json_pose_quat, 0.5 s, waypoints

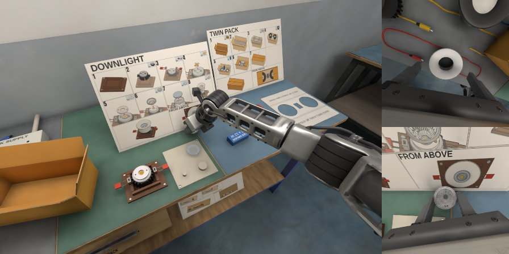R 578 50 825, 35 34 -87, 70 -71 1, 51. L 70 589 886, 0 0 -100, 67 -74 0, 110. Base. Head 6 46. Camera 120 9 1306, 69 7 -72, 11 -99 0
{"right": {"position": [0.578, 0.050, 0.825], "rotation": [0.092, -0.896, -0.366, -0.235], "gripper": 0.051}, "left": {"position": [0.070, 0.589, 0.886], "rotation": [0.001, 0.933, 0.360, -0.001], "gripper": 0.110}, "base": [0.000, 0.000, 0.000], "head": [0.106, 0.802]}

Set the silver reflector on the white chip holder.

{"right": {"position": [0.547, 0.055, 0.860], "rotation": [0.086, -0.894, -0.379, -0.224], "gripper": 0.048}, "head": [0.105, 0.802]}
